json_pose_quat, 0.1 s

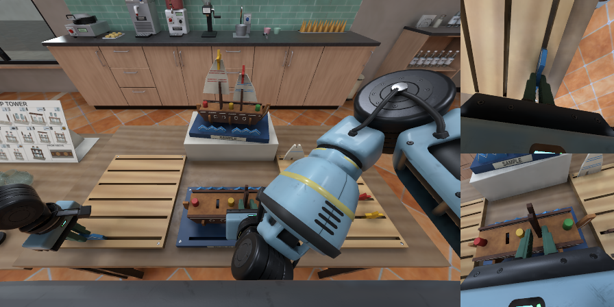R 379 -47 119, 77 0 -63, 1 -100 0, 19. L 322 446 26, 0 1 -100, -100 0 0, 7. Base. Head 0 47. Camera 178 0 545, 68 0 -73, 0 -100 0
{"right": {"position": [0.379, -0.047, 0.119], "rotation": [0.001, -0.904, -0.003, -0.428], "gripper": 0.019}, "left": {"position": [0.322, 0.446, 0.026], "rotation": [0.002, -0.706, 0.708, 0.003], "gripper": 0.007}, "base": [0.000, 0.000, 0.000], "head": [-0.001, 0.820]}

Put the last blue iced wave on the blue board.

{"right": {"position": [0.366, -0.048, 0.132], "rotation": [-0.003, -0.907, 0.005, -0.420]}, "left": {"position": [0.320, 0.447, 0.054], "rotation": [0.003, -0.706, 0.708, 0.003], "gripper": 0.000}}
